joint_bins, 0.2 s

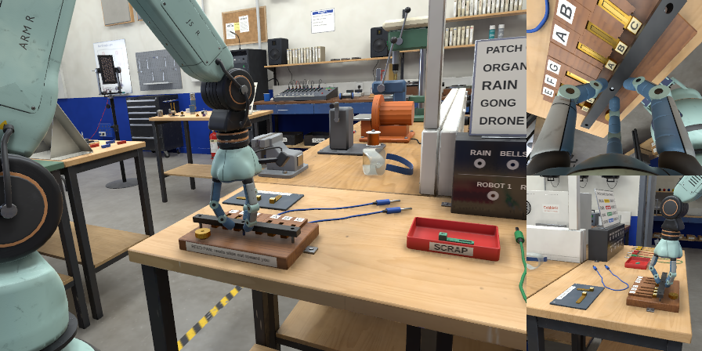R joints 19 6 126 6 36 159, 337 -118 59, 4 -1 -100, -100 4 -4, 27, tips 0 -20 148, 19 13 148, -19 12 149. Torso joints 226. Base. Camera -289 -466 332, 88 41 -25, 41 -91 -6

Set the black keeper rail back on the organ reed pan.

128 129 129 128 126 128 23 128 128 128 128 128 128 128 128 128 128 128 128 128
